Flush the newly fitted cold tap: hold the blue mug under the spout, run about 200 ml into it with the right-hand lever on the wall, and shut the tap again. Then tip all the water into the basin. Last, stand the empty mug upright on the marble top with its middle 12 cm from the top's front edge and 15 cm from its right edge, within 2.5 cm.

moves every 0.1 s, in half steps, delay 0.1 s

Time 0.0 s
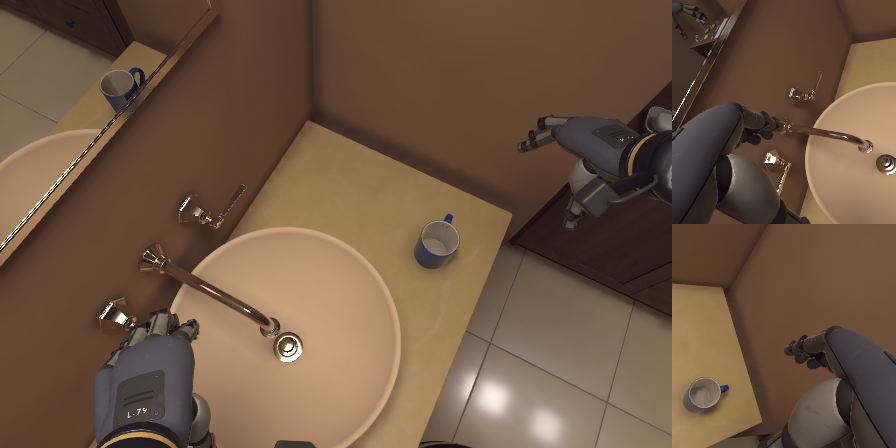C567 R572630322500600500470500595096t515488623i521606624m504606625r487607622l472604602e655609284 L471619259500600500530500405096t515512623i521394624m504394625r487393622l472396602e455619176

hold
R500508502500500502500
R501522506499500506500
R504544512500502512500
R504566516501502518500
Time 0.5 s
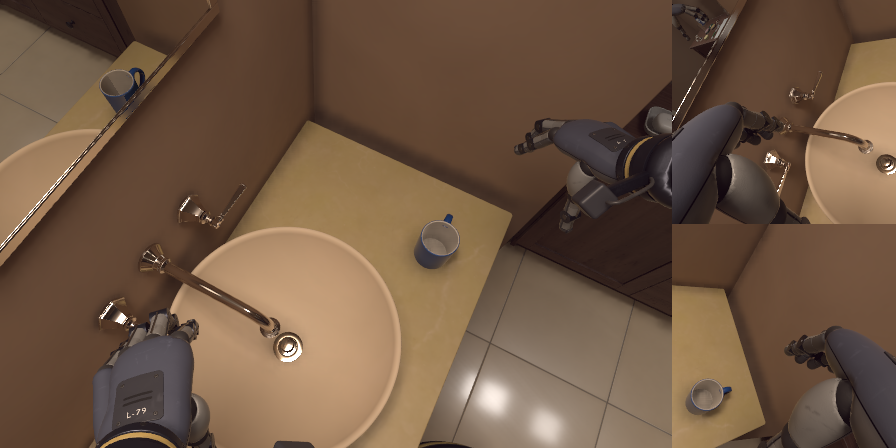C567 R572635323495600500470499596096t515488623i521606624m504606625r487607622l472604602e658613284 L471619259500600500530500405096t515512623i521394624m504394625r487393622l472396602e455619176

R505586522499502524500
R503598524498502529500
R504604526498502531500
R504606526501502532500
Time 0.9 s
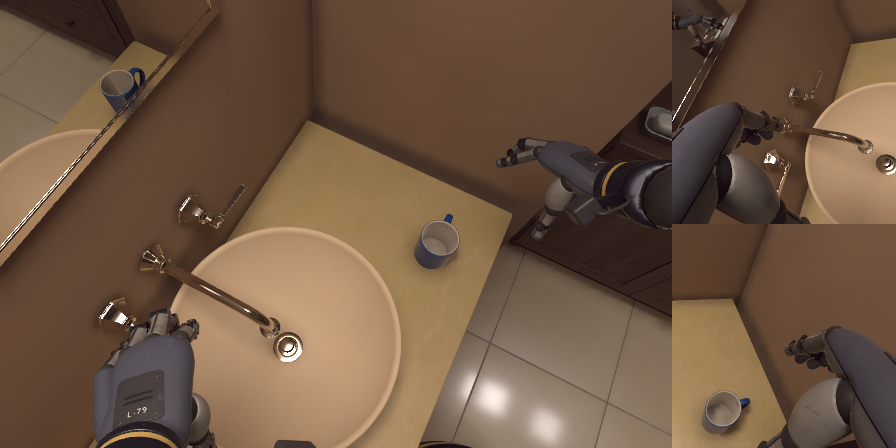C567 R572652327479598499472495596096t515488623i521606624m504606625r487607622l472604602e665624284 L471619259500600500530500405096t515512623i521394624m504394625r487393622l472396602e455619176

R504606526501502532500
R503606524500502530500
R503604524500502528500
R501602524500502528500
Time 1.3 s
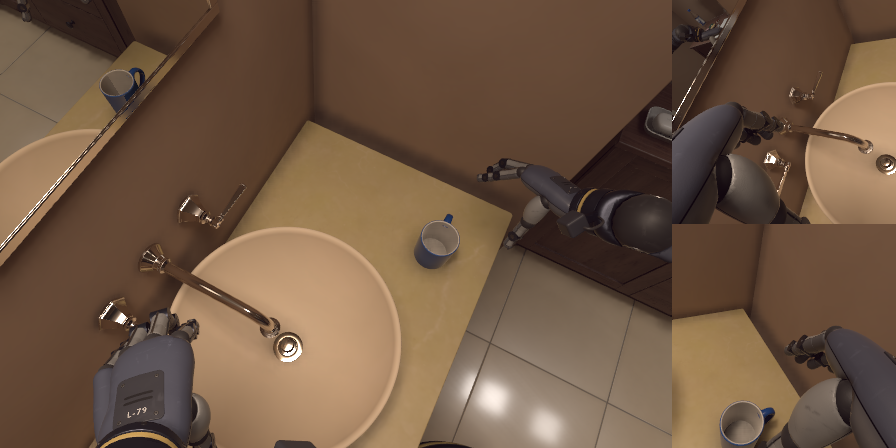C567 R572677333455589499476489596096t515488623i521606624m504606625r487607622l472604602e675644279 L471619259500600500530500405096t515512623i521394624m504394625r487393622l472396602e455619176

R501602524500502530500
R504602526498502531500
R503596524500502528500
R503588522499502524500
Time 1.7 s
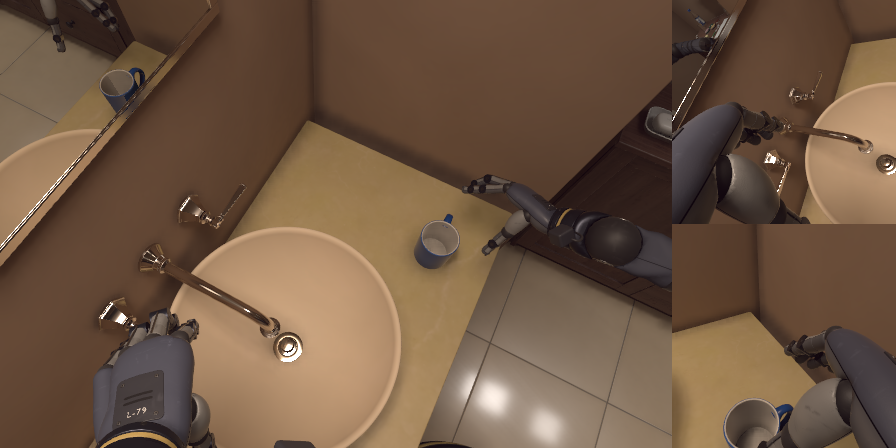C567 R572698339437577499479485597096t515488623i521606624m504606625r487607622l472604602e676658274 L471619259500600500530500405096t515512623i521394624m504394625r487393622l472396602e455619176

R502570516499502520500
R500548512500502514500
R499526508501502508500
R501510504
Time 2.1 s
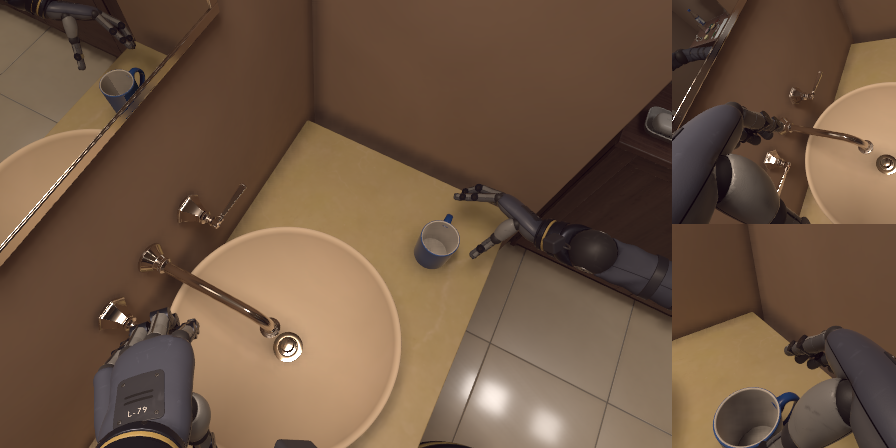C567 R571709341429570499482483597096t515488623i521606624m504606625r487607622l472604602e675664272 L471619259500600500530500405096t515512623i521394624m504394625r487393622l472396602e455619176

hold
hold
R490506497
R479512495
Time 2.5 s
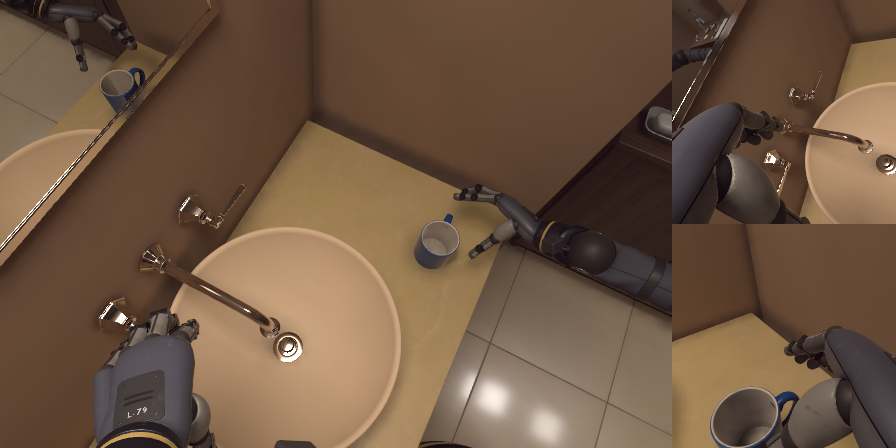C567 R571710341428570499482483597096t515488623i521606624m504606625r487607622l472604602e674666272 L471619259500600500530500405096t515512623i521394624m504394625r487393622l472396602e455619176

R465520493 L500500500
R459526494
R463532493
R475532495
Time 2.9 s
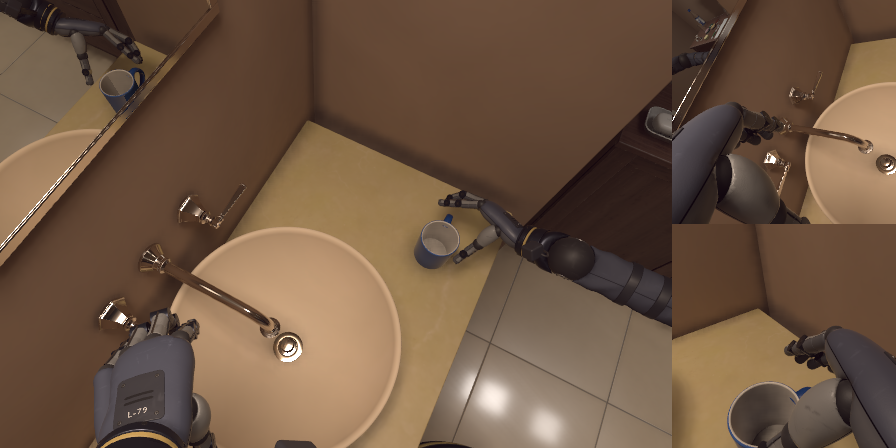C567 R564715340428570499482483597096t515488623i521606624m504606625r487607622l472604602e668670272 L471619259500600500530500405096t515512623i521394624m504394625r487393622l472396602e455619176

R488534498
R498534500
R500532500
R500526498
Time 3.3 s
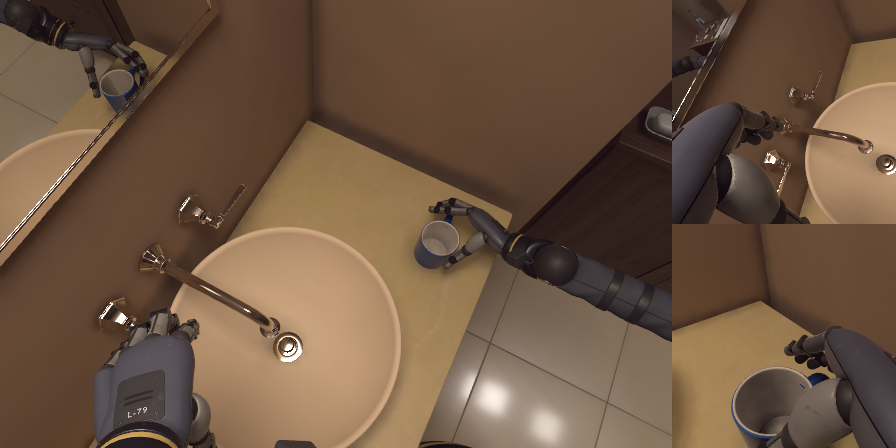C567 R562722340429570499482483597096t515488623i521606624m504606625r487607622l472604602e663675270 L471619259500600500530500405096t515512623i521394624m504394625r487393622l472396602e455619176

R500514498
hold
hold
Rt500504501i500496501m500496500r500496500 L501506510499506504500t500496501i500504501m500504500r500504500l500503502
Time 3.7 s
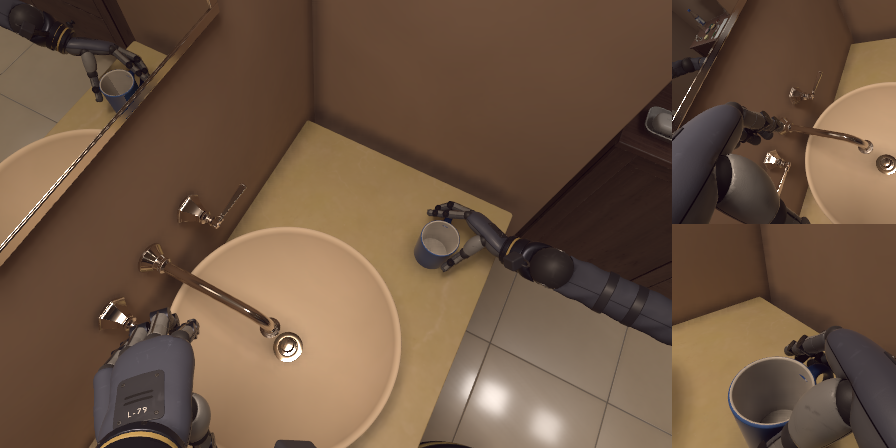C567 R561725339428570499482483597096t515488623i521606624m504606625r487607622l472605602e662676270 L471619259500600500530500405096t515512623i521394624m504394625r487393622l472396602e455619176

Rm500495500r500495500 L503514522497512508500t500489501i500512501m500512500r500512500l500509505
Ri500494501m500495500r500495500 L505524538494520513500i500513501m500512500r500512500
Rt500507500i500494500m500495500r500502500 L509532549492528515500t500487500i500511500m500512500r500512500l501509504
Ri500495500m500495500 L510536555490530518500t500488500i500511500m500512500r500512500l501510503
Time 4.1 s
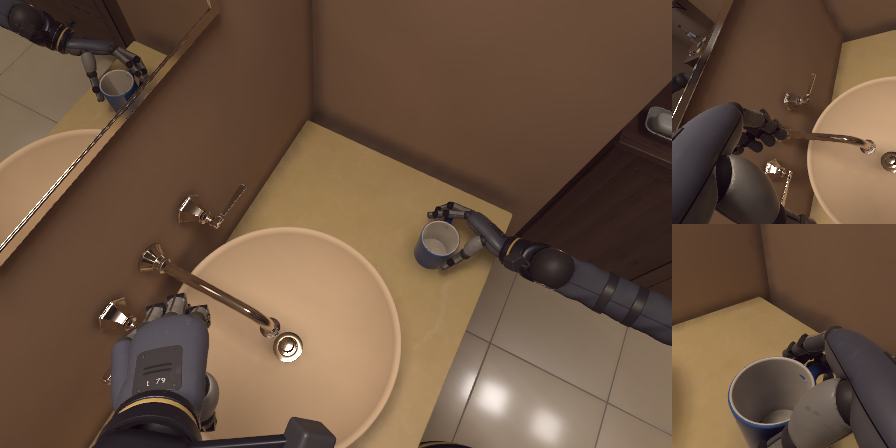C567 R561725339428570499482483597093t515492624i521599626m504601625r488602621l472605602e662676270 L471623265493600497519498402080t515501624i521407626m504405625r488405622l472404607e455619180

Rt500506500i500496500m500495500 L508536555491530519500t500487500i500511500m500512500r500512500l500510502
Rt499500500i500495500m500495500 L508536555493532519500t500487500i500511500m500512500r500512500l500512501
Rm500495500 L508536555493532519500t500497500i500501500m500501500r500505500l500505500
Ri500496500m500495500 L508536553491530519500t501486498i500506499m500503499r500505500l500505500
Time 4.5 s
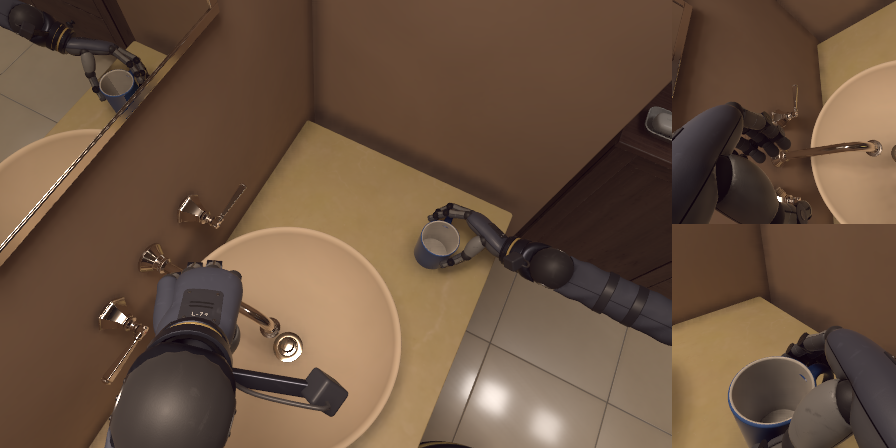C567 R561725339428570499482483597083t515496624i521593625m504595625r487606621l472605602e662676270 L472631277478597493496492400050t515486624i521420626m504420625r488420622l472418609e457620190

Ri500495500m500495500 L508536555493530519500t500497500i500505500m500505500r500504500l500504500
Ri500495500m500495500 L510538555493532519500t500497500i500505500m500505500l500503500
Ri500495500m500495500 L510536553493532519500t499501500i500501500m500500501
Ri501500500m500495500 L507536551491530519500t501486498i500507499m500502499e518498540
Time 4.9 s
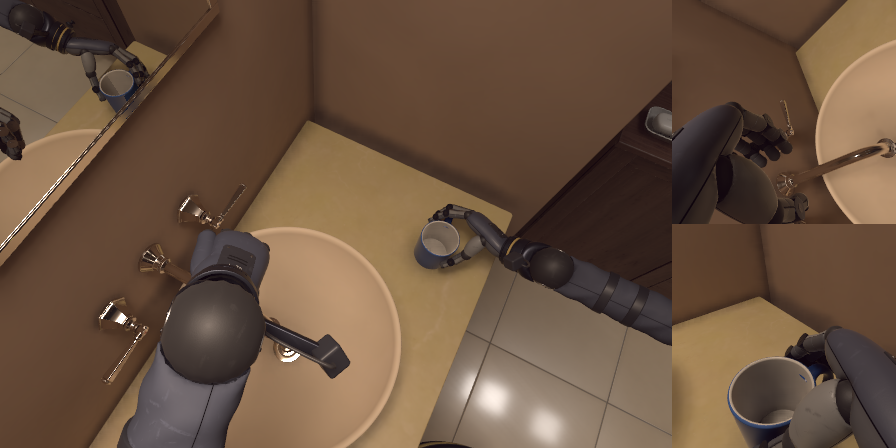C567 R561725339428570499482483597078t515495624i521588625m504588625r487606621l472605602e662676270 L473638289463593494475483405041t515481624i521425625m504424625r488424622l472422609e460621200

R500500500t500501500i500501500m500495500 L508536553493530519500t500501500i501500500m500502500
Rm500495500 L508536553493532519500i500499500m500502500
R500498500t500509501i500496500m500499500r500499500 L509538551491532519500
R500488498t501523502i500489500m500496500r500497501l500499501 L507538551493530519500
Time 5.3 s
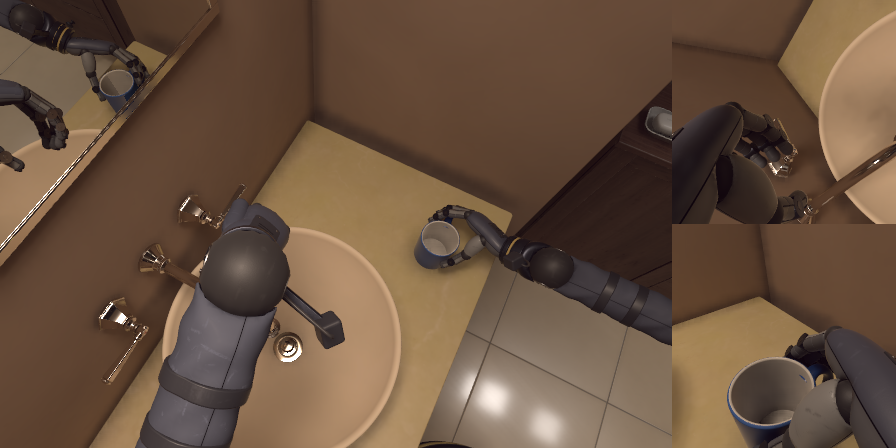C567 R561725339428570499482483597076t515495624i521588625m504585625r487606621l472605602e662676270 L474646300449586498457472414039t515480624i521426625m504425625r488424622l472422609e464622210

R498474498t502537499i500482499m500492498r500495501 L508536553493530519500
R494458497t502539498i499480499m500489498r500495501l500498501 L507536551493532519500
R491448495500498502500t502539497i499479498m500488498 L507536550491532519500
R484440490500496502500 L507536551493532519500
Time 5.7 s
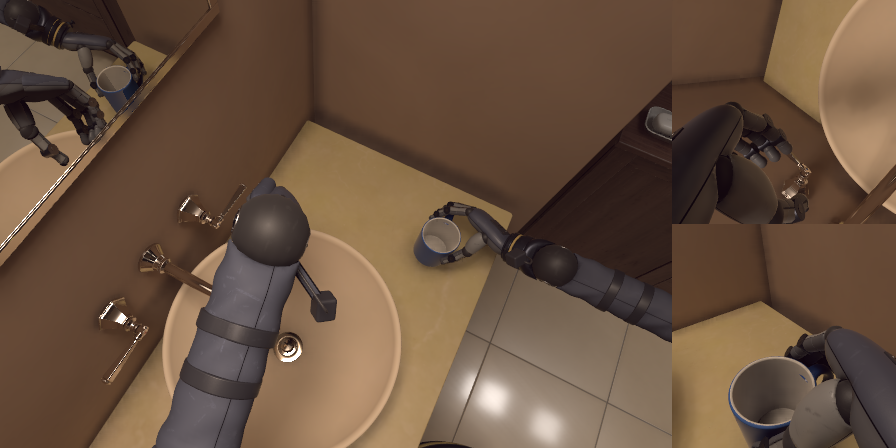C567 R561719339428570499482483597072t515499625i521587626m504585625r487603622l472604602e663675270 L475654312438578505443459428041t515482624i521425625m504425625r488424622l472422609e470624220

R478434485500494500500 L507536551493532519500
R469428480500490500500 L507538551493532519500
R462422477500488500500 L507538550493530519500
R460418473500488500500 L505536550493530519500
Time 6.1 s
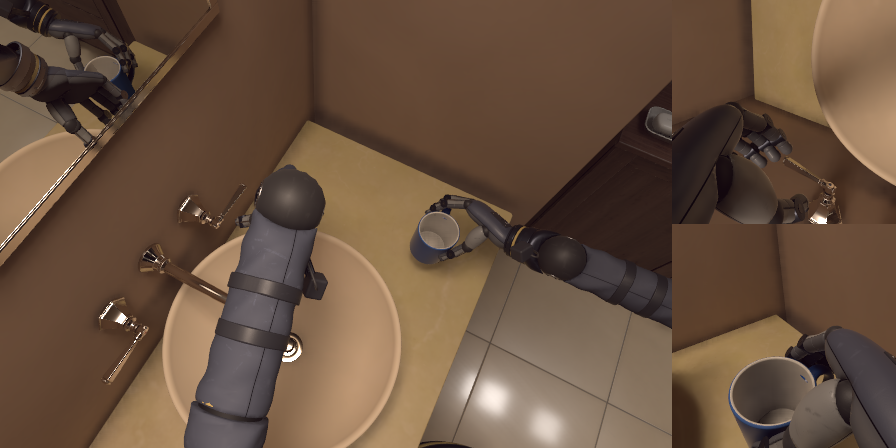C567 R555705336428570495477483596072t515499625i520587625m503585625r487602622l471604602e665669273 L476662324430569516435447446041t515482624i521425625m504425625r488424622l472422609e478626229

R462418473500488500500 L505534550493532519500
R466428476500490500500 L507536550491532519500
R471438482500492500500 L507534548493530519500
R478454487500494500500 L505526538494524515500
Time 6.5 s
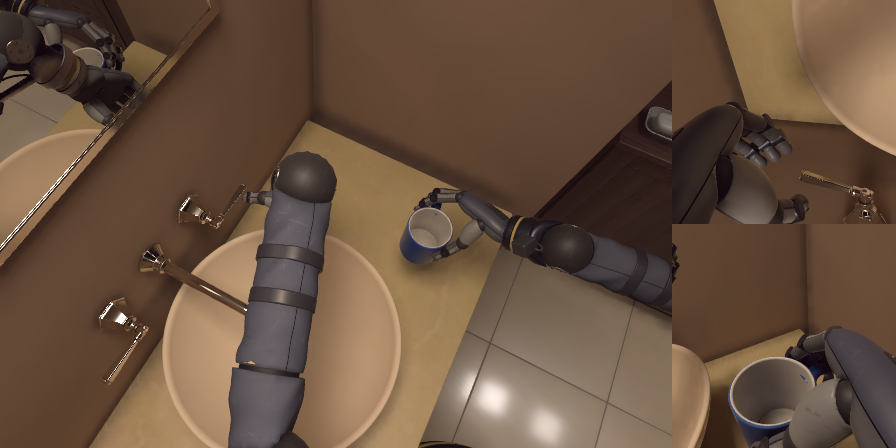C567 R547689330429570490470483594072t515499625i520587625m503585625r487602622l471604602e663661278 L477670336426561528433434466041t515482624i521425625m504425625r488424622l472422609e489628238

R487468492500496500500 L504518526495516511500
R493482493 L502508512499508506500
hold
L500498498
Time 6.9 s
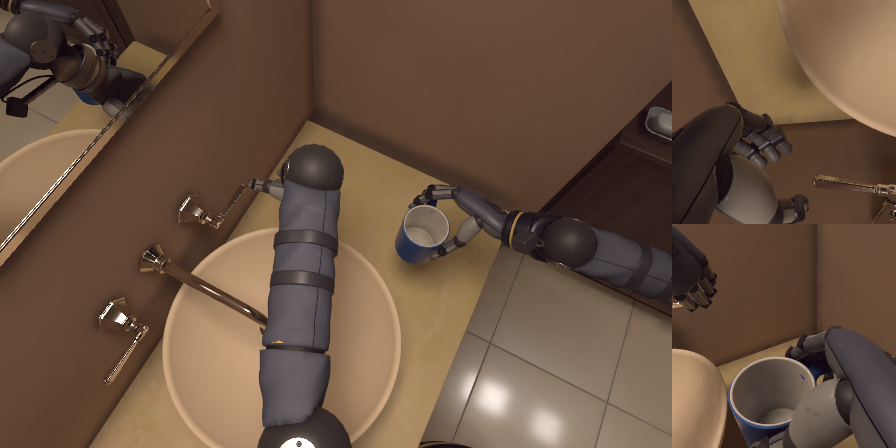C567 R545684328430570488468483593072t515499625i520587625m503585625r487602622l471604602e661658280 L478673341425556534435429474041t515482624i521425625m504425625r488424622l472422609e497630243

hold
R500498500500498502500t500538497i500480498
R489496495500494500500
R474490489502490500500
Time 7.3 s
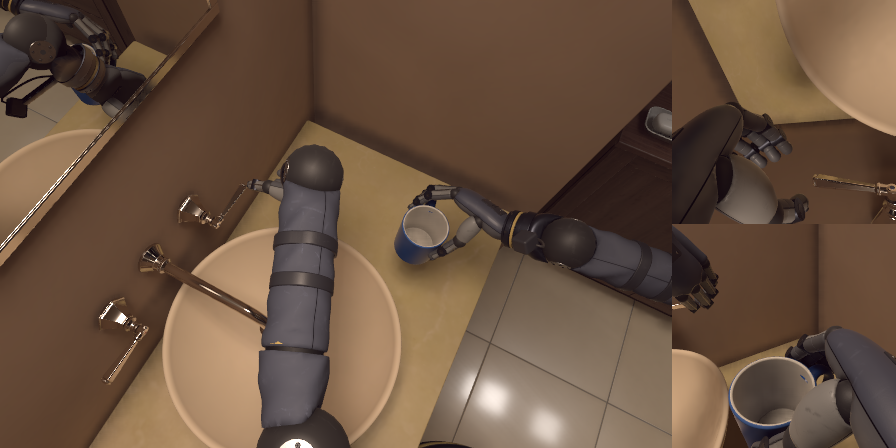C567 R544684328429569487467483593072t514499625i520586625m503585625r487602622l471604602e661658280 L478673341425556534435429474041t515482624i521425625m504425625r488424622l472422609e497630243

R451484481502482500500
R432482473500474498500
R417476467500470498500
R410476464502468498500 L498500498500502500500
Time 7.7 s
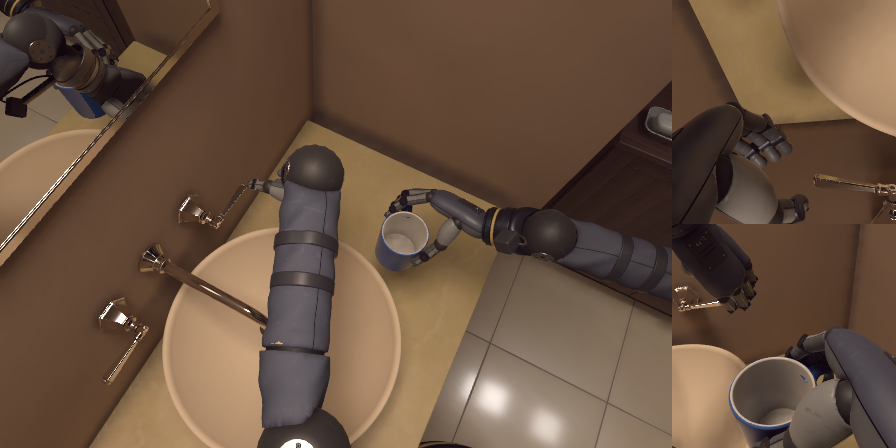C567 R532681323433570477453483586072t514499625i520586625m503585625r487602622l471604602e653653283 L478673341425556534435429474041t515482624i521425625m504425625r488424622l472422609e497630243

R410484460502468498500 L497502496498506502500
R413496458502472498500 L495504493497512506500
R425518454500484498500 L492506487494520513500
R439538454 L489508481492526517500e467498480
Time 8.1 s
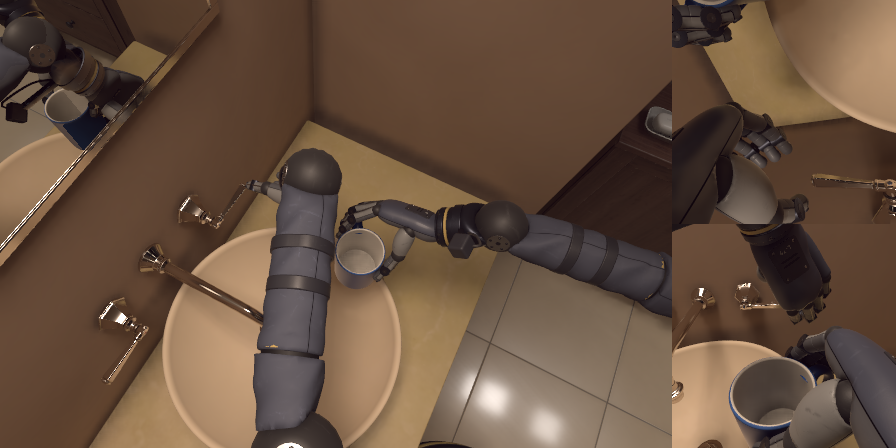C567 R514679314441572463435484574072t514499625i520586625m503585625r487602622l471604602e634650284 L477674340425554538436426480041t515482624i521425625m504425625r488424622l472422609e495630242

R458556457500504500500 L487508480491530519500
R472566460502510500500 L487506480491532519500
R480572460502514500500 L487506482491532519500
R483572462500516500500 L487508482491530519500
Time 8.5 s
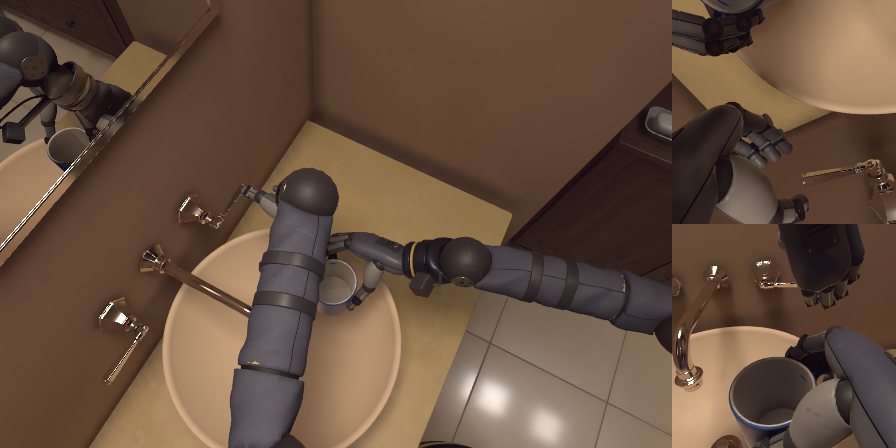C567 R505692305440572466437484576072t514499625i520586625m503585625r487602622l471604602e626655281 L474675337428547552445417499041t515482624i521425625m504425625r488424622l472422609e488630238

R477566463500514500500 L485510482490530518500
R471556466500510500500 L482510484490530518500
R464542471500504500500 L475514497492524515500
R458526476500498500500 L471518512495518511500
